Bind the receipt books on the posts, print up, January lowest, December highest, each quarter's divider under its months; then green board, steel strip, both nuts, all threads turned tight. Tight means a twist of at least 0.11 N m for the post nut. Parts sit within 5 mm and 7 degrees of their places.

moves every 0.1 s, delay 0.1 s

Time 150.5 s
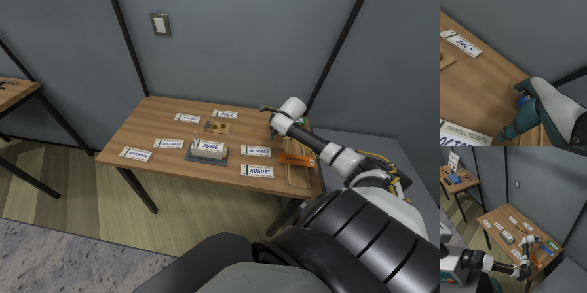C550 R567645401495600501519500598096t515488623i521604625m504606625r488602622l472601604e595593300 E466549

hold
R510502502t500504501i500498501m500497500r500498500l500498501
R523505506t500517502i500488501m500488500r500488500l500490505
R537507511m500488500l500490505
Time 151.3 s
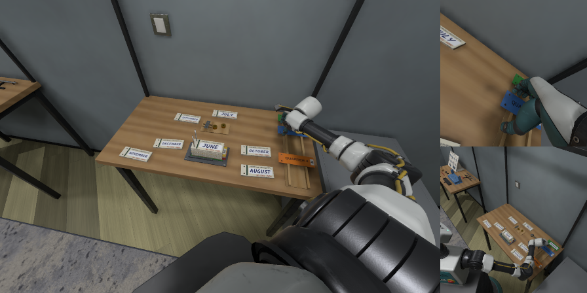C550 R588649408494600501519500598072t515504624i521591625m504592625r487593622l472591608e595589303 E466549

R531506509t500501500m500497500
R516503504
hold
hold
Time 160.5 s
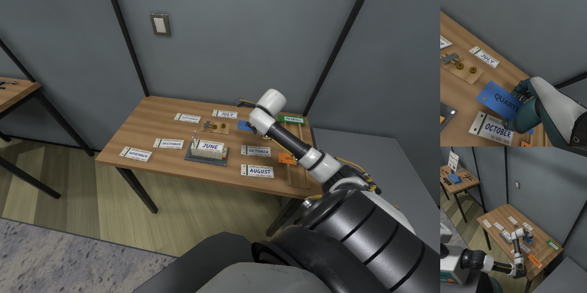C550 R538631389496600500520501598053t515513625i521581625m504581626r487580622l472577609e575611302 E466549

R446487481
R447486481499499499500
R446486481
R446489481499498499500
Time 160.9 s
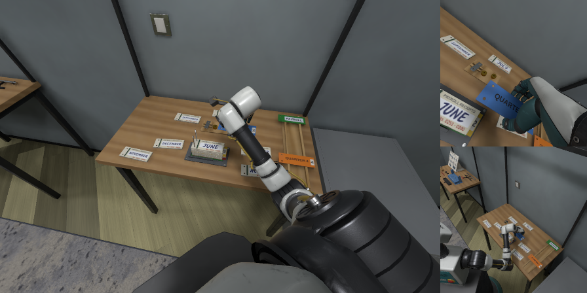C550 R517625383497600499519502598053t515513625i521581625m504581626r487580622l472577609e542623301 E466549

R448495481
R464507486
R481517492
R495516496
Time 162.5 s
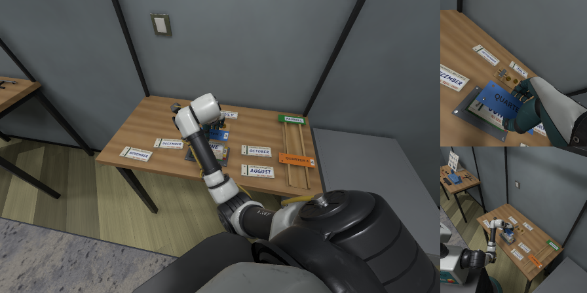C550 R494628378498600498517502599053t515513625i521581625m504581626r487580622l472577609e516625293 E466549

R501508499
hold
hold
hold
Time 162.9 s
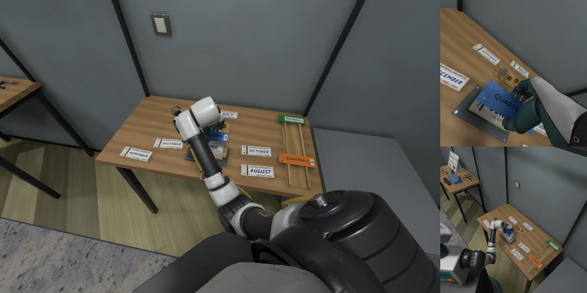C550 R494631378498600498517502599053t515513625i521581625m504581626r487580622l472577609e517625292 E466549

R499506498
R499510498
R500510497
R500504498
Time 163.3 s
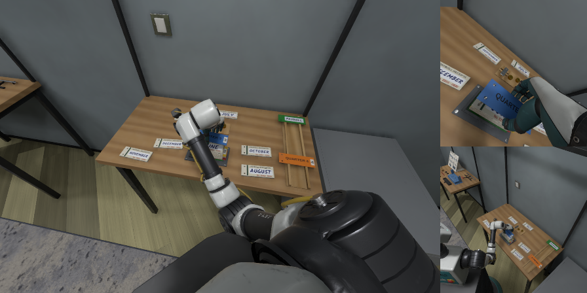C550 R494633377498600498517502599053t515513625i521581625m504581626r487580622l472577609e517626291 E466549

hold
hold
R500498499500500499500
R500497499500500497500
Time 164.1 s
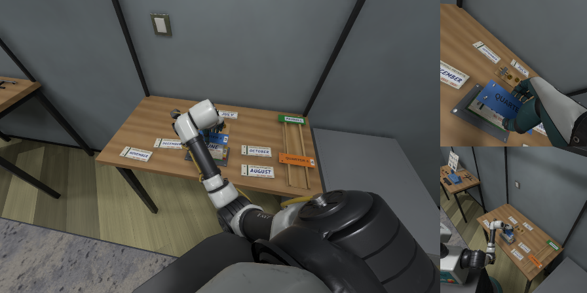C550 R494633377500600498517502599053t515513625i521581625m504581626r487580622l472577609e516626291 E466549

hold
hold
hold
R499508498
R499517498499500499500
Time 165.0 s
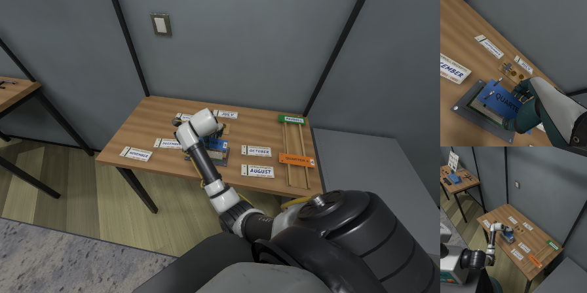C550 R494644377502600497517503599053t515513625i521581625m504581626r487580622l472577609e518628287 E466549

R499511499t500501500i500499500m500499500r500499500
R500506499t500499500i500501500m500501500r500501500l500501500
R500502499t500497500i500504500m500504500r500504500l500504500
Rt500495500i500506500m500506500r500506500l500506500
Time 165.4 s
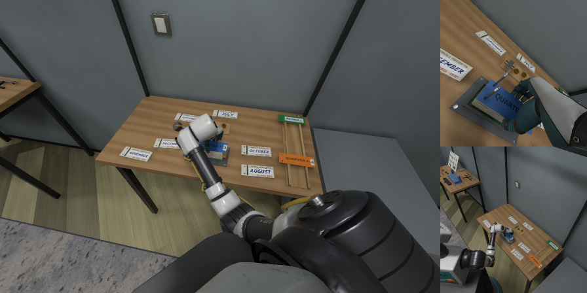C550 R494647378502600497517503599056t515511625i521582625m504582626r487581622l472578609e518628286 E466549

Rt500494500i500506500m500507500r500508500l501510500
hold
hold
R500491500l500503500
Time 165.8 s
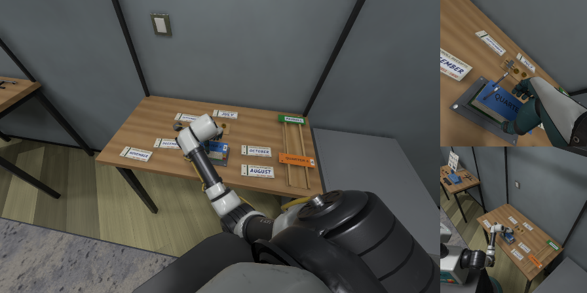C550 R494647378502600497517503599068t515506625i521588625m504589626r487589622l473588609e518628286 E466549

R502484505500499500500
R507484519501496500500
R512491532501494500500
R515495540501492501500
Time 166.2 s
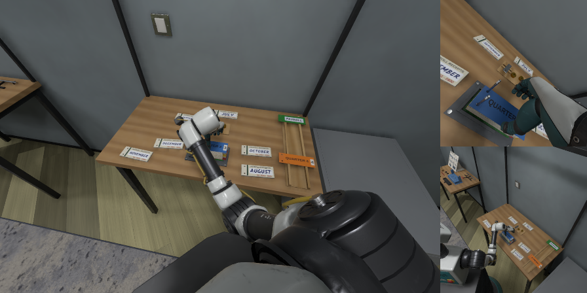C550 R496642385502600498512502599068t515505625i521588625m504589626r487589622l473590609e522626294 E466549

R515496542501492501500
R515496542501492501500
R514496539502492501500m500499500
R511496532502494501500
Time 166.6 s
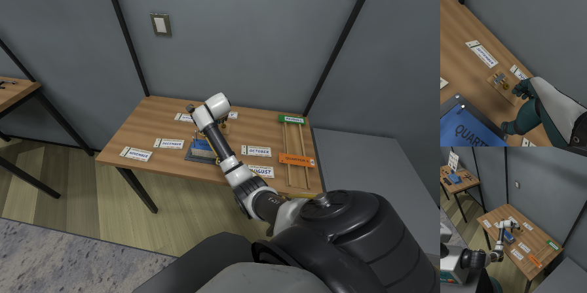C550 R502640401501600499501501600068t515505625i521588625m504589626r487589622l473590609e529619307 E466549

R508497523501496501500
R504498512
R502499503501499500500
hold
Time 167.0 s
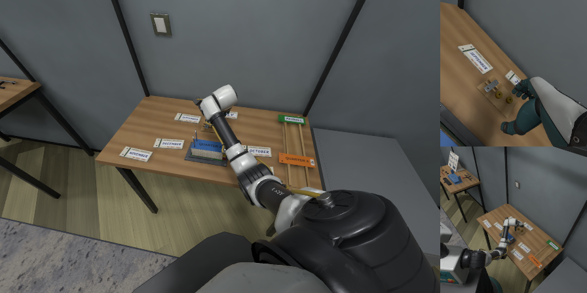C550 R505639408500600499497501600068t515505625i521588625m504588626r487589622l473590609e530616311 E466549

R500500498
hold
Ri500501501
Rt500496500i501506501m500503500r500494499l500499500
Rt500490500i502510501m501509500r501471489l502481502
Rt500485499i502514499m502515500r502454466l506457490
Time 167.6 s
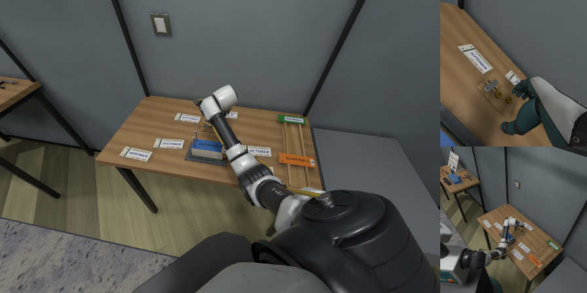C550 R505639408500600500497500600073t515503625i521592626m504590626r487585621l473589609e531616311 E466549

Rt500487498i502509499m502515499r503460452l507450464
Ri501507498r502480461l503469452
Rr501496480l501492466
Rl500501485
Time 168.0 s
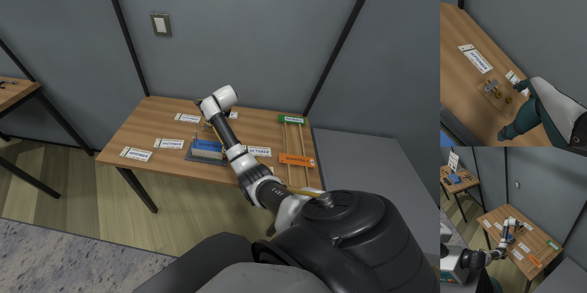C550 R505639408500600500497500600096t515489623i524604625m506606625r490539573l479537570e531616311 E466549

Rt500499500r500500495l501501495
Rr500500498l501500498
Rr500500498l500500498 B502501498
Rr500500498l500500499 B508502495
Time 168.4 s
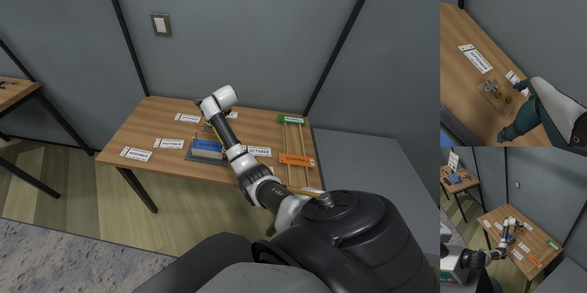C550 R505639408500600500497500600096t515488623i524604625m506606625r490539568l479538561e530616311 E466549

B517504489
Rr500501499l500501499 B526507484
Rr500501499 B533509479
B539510476
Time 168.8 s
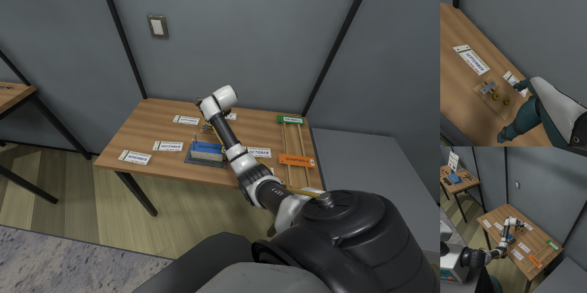C550 R504639408500600500497500600096t515488623i524604625m506606625r490540567l479539560e528616313 E466549

B544510473
B546511470
B546512469
B547512470
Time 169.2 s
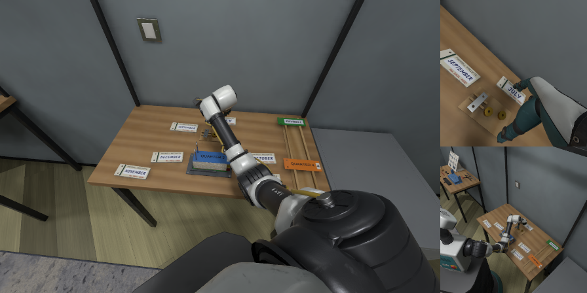C551 R504641405500600499497501600096t515488623i524604625m506606625r490540566l479539560e527616307 E466549

B545511472
B541511474
B535510478
B529507482
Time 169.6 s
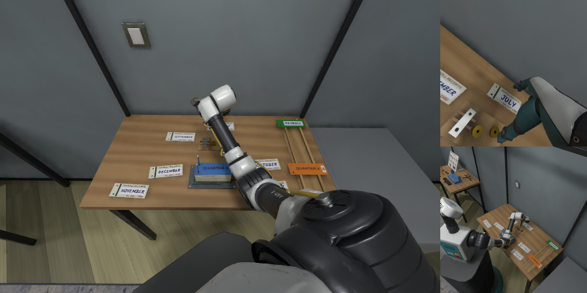C551 R503638403500600500497500600096t515488623i524604625m506606625r490540566l479539560e527617305 E466549

B522505486
B514503491
hold
hold
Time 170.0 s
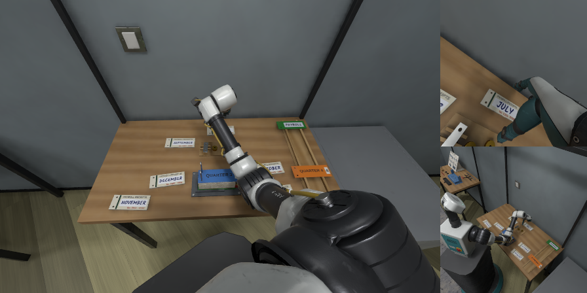C551 R503639402500600499497501600096t515488623i524605625m506606625r490540566l479539560e529617303 E466549

hold
hold
hold
R499501499500500500500
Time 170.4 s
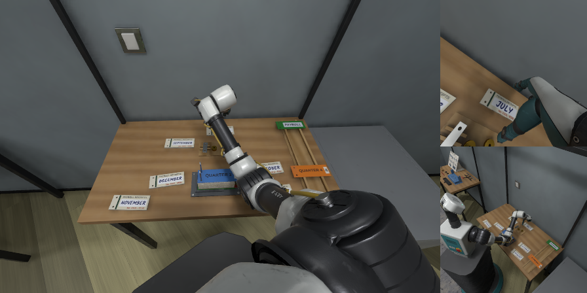C551 R502638403500600500497500600096t515488623i524605625m506606625r490540566l479539560e527617304 E466549

hold
hold
R501506501t500513502i500491501m500491501
R501515505500499500500t500517502i500488501m500487501
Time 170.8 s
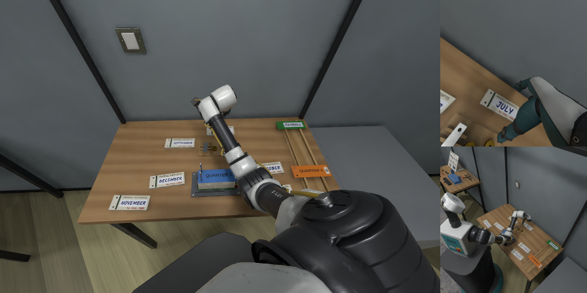C551 R503639403500600500497500600096t515488623i524604625m506606625r490540566l479539560e528617304 E466549

R503526510500498500500t500515501i500488500m500488500
R503532513501497500500t500509500i500491500m500489500
R503530510t500503500i500497500m500496500
R502523504t500502500i500496500m500495500
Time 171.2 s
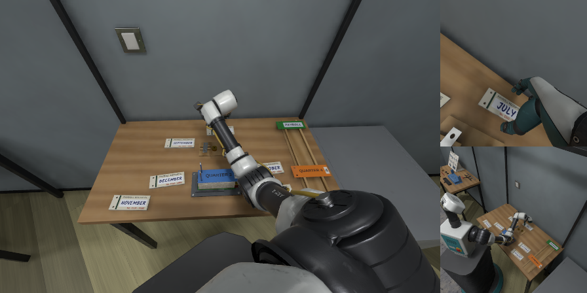C551 R504649408500600500495500600070t515506625i523590626m506591626r490540566l479539560e528616305 E466549

R500511500501499500500t500503500i500501500m500500499
Rt500504500i500501500m500499500r500500498l500500498
R499500498t500501500i500500499m500499500r500500499l500500499
Rt500501500i500498500m500498500r500500499l500500499
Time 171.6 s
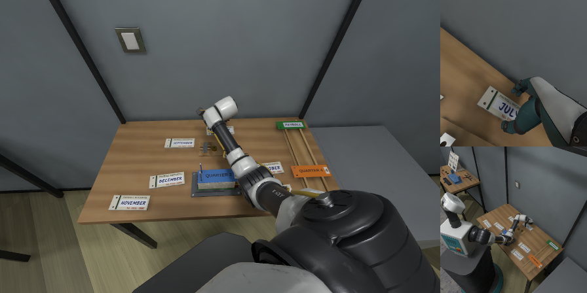C551 R504654409500600500494500600066t515509625i523589626m506589625r490540565l479539559e528616305 E466549

Ri500501500m500499500r500500501l500500501
Rt500503500i500500501m500498500r500500499l501500500
Rt500499500i500498500r500500501l500500501
R500503498t500498500
R500510498l500500501
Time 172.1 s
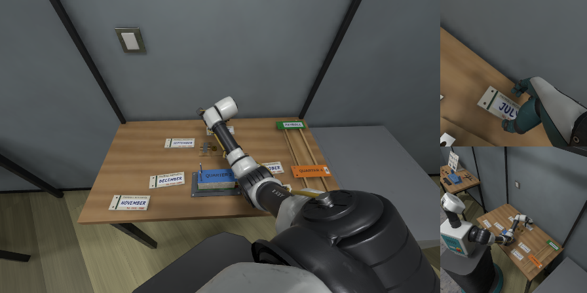C551 R504654409500600500494500600063t515509625i523587626m506586625r490540565l479539559e528616305 E466549

R501516498500500499500
R500517498
R500513498t500509500i500491500m500495500
R499507498
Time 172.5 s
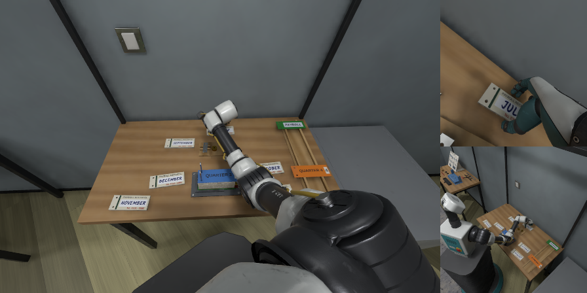C551 R505660409500600500494500600063t515508625i523586626m506586625r490540566l479539560e528616304 E466549

Rt500503500i500496500m500495500
Rt500503500m500495500
Rt501501500i500498500m500499500
Rt501505499i500496499m500498499r500500498l500500498
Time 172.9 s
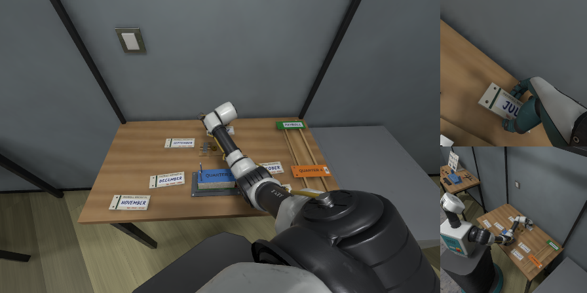C551 R505660410500600500494500600055t515510625i523580626m506580625r490540566l479539560e527616305 E466549

Rt501507499i500495499r500500497l501500497
Rt501509499m500497499
R500500496i500496500r500500497l501501497
R500497496i500495500m500497500r500500497
R499491497
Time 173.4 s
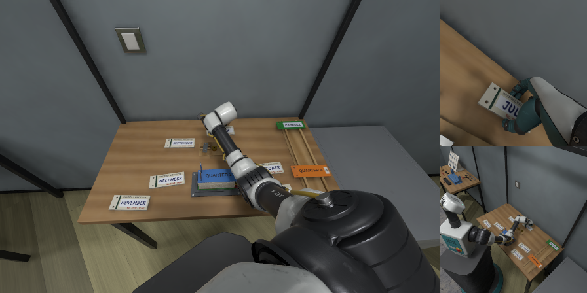C551 R505660409500600500494500600053t515512624i524579625m506579625r490540562l479540556e528616304 E466549

R499483498t500508500m500496500r500500497l500500498
R499483498
hold
R499497497t501509499r500501498l500501498
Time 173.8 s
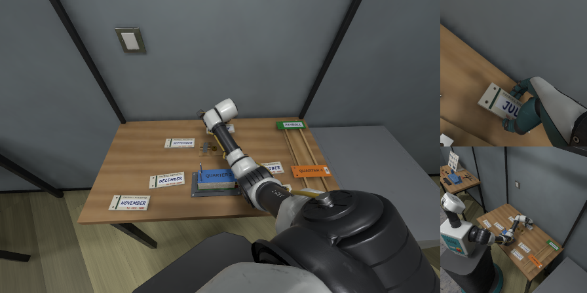C551 R505655409500600500494500600052t515511624i524578625m506579625r490540559l479540554e528616305 E466549

hold
hold
R498492494500497500500r499501499l500501499
R497484489500495500500
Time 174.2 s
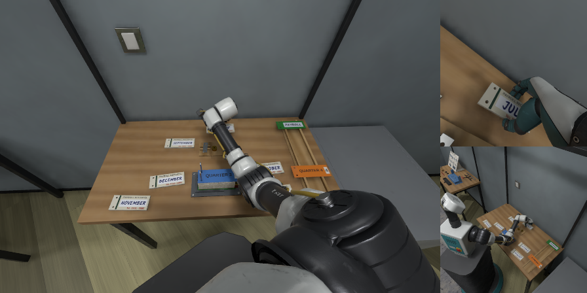C551 R505655409500600500494500600052t515512624i524578625m506579625r490541558l479541552e528616304 E466549

R494478479500493500500
R491477470500491500500r500502499
R488476464500489500500
R487477463500489500500
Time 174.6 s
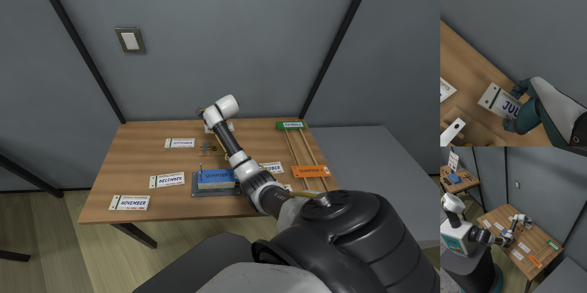C551 R502646401500600501483499599052t515512624i524578625m506579625r490542557l478542552e532620300 E466549

R486478462500489500500
R486478462499490500500
R485478462499489500500
R485478461499489500500
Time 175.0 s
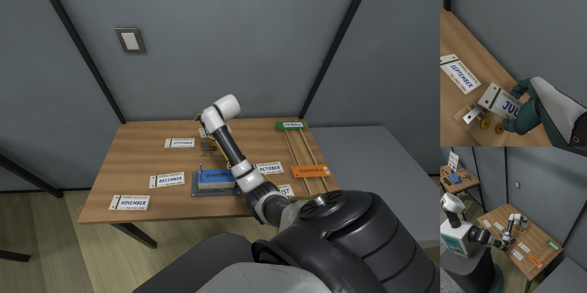C551 R497637387500600501470499595052t515512624i524578625m506579625r490543556l478542551e533624294 E466549

R486478461500489500500
R485478461500489500500
R485478461499489499500
R484479463499490499500
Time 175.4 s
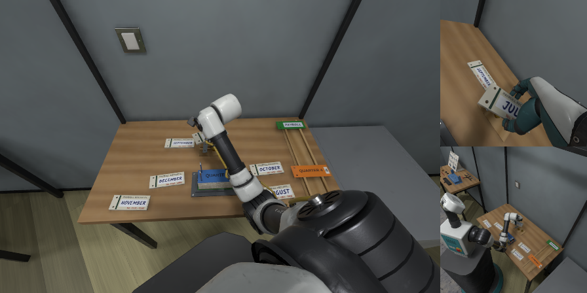C551 R492628372500600501456499590052t515512624i524578625m506579625r490543556l478542551e529626288 E466549

R486482469500491500500
R489487476500493500500
R493494486
hold
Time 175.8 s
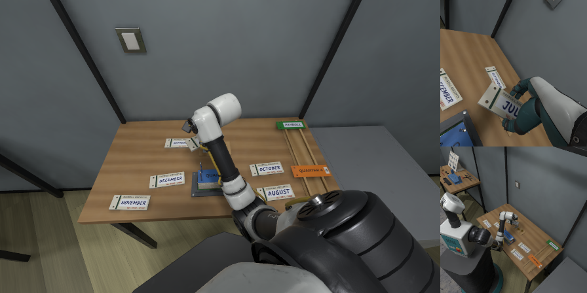C551 R489621361500600501447499585052t515512624i524578625m506579625r490543556l478542551e522627285 E466549

R497500498
hold
hold
B500502497
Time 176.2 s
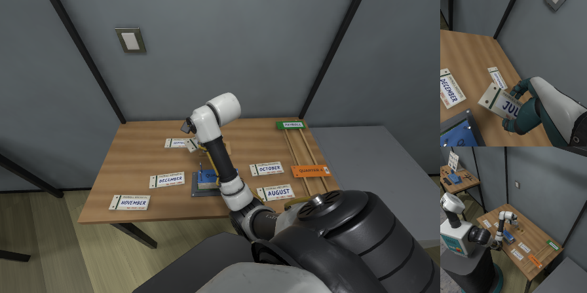C551 R488621361500600500446500584052t515512624i524578625m506579625r490543556l478542551e522627285 E466549

B502510488
B506521475
B510533460
B513543448
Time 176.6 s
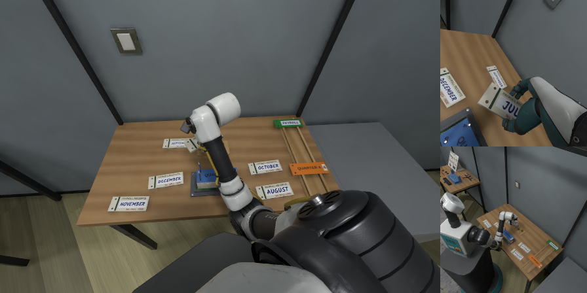C551 R487621361499600500446500584052t515512624i524578625m506579625r490543556l478542551e517627283 E466549

B516551438
R496501498 B519557430
B521561424
B521563422
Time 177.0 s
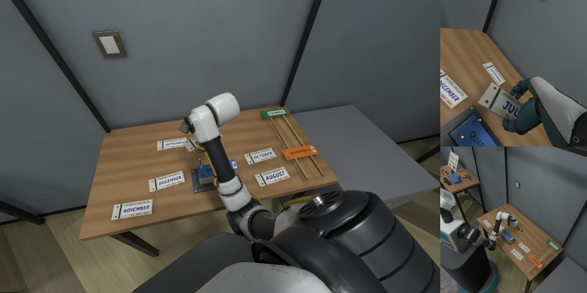C551 R487621361500600500446500584052t515512624i524578625m506579625r490543556l478542551e519627284 E466549

B521564421
R498501500 B519562423
B517558427
B514552433
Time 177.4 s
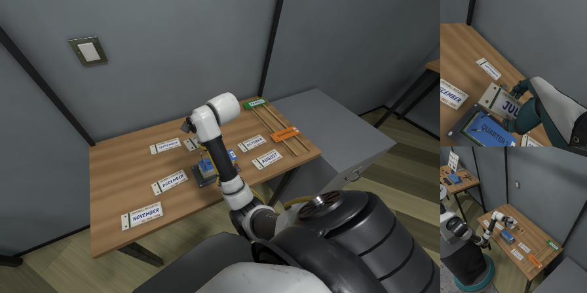C550 R489621364500600501446499584052t515512624i524578625m506579625r490543556l478542551e526627290 E466549

R505504504 B512544444
R505503503 B510535457
B508524471
B505513485
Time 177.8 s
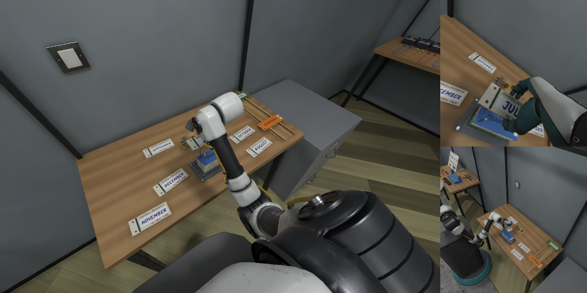C550 R492622367501600501446500584052t515512624i524578625m506579625r490543556l478542551e534627294 E466549

hold
hold
hold
hold
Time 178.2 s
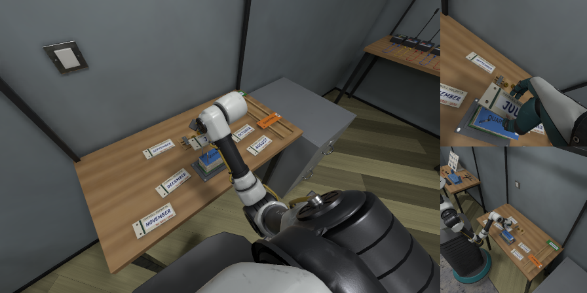C550 R495621366500600501446500584052t515512624i524578625m506579625r490543556l478542551e540627294 E466549

hold
hold
hold
R504501501
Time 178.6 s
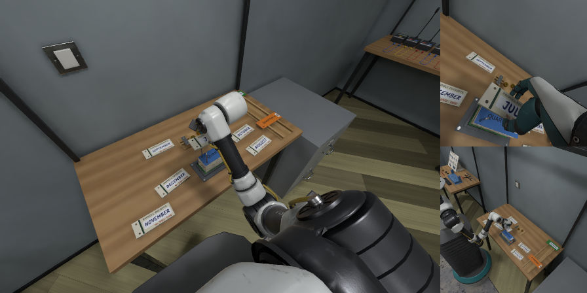C550 R494621366500600501446500584052t515512624i524578625m506579625r490543556l478542551e539627294 E466549

hold
hold
R501502495500498500500
R499504490500497500500
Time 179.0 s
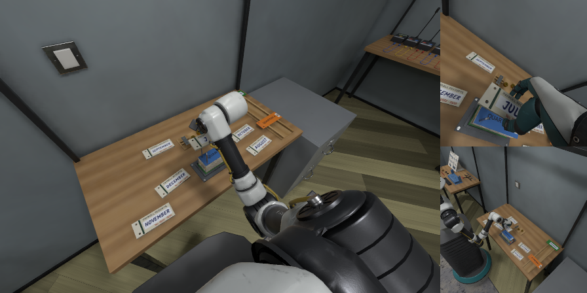C550 R495621366500600501446500584052t515512624i524578625m506579625r490543556l478542551e540627294 E466549

R496507483500495500500
R495509480500494501500
R496511483500494501500
R499511489
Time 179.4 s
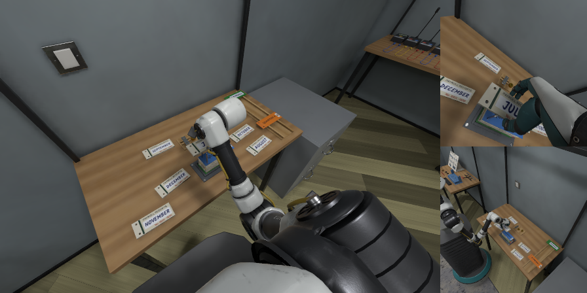C550 R492624359500600501440499580052t515512624i524578625m506579625r490543556l478542551e536630287 E466549

R501511496
R502511499
R503510501
R503509501
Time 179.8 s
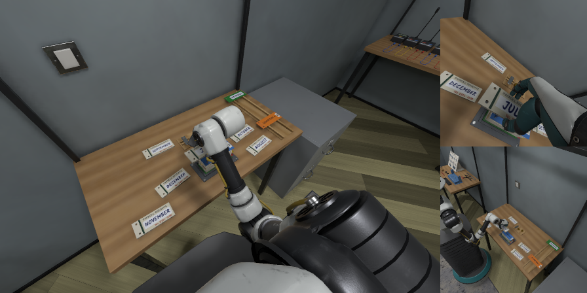C550 R491628357500600501439499579052t515512624i524578625m506579625r490543556l478542551e536631284 E466549

R503507501499499500500
R503506500
R503504501500500500500
hold
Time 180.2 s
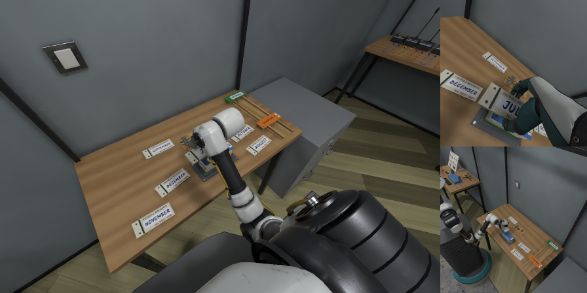C550 R491629357500600500438500578052t515512624i524578625m506579625r490543556l478542551e537631284 E466549

hold
hold
R504496500t501512499i498493499m501495498
R506490502
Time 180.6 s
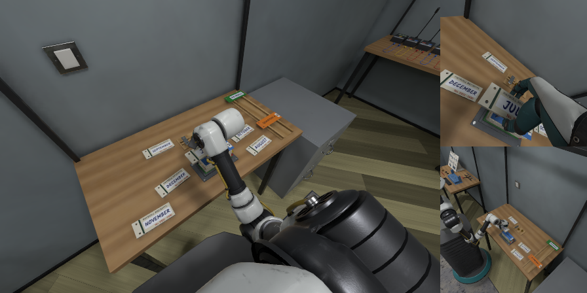C550 R491629358500600501438499579052t515512624i524578625m506579625r490543556l478542551e537631284 E466549

R514490510499500501500
R523494519498501502500t501513499m500495499
R532499526498501503500
R536501528498501503500
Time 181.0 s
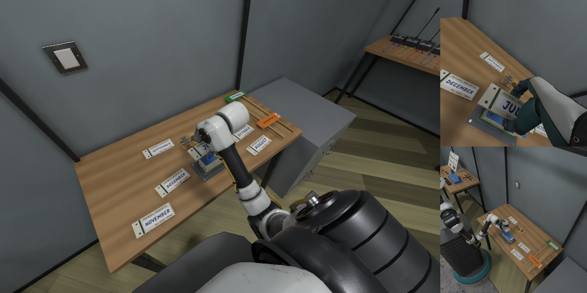C550 R496625362499600499439500579052t515512624i523578625m507578624r490543556l478542551e554626294 E466549

R531502523
R523501516499501502500
R513501508
hold
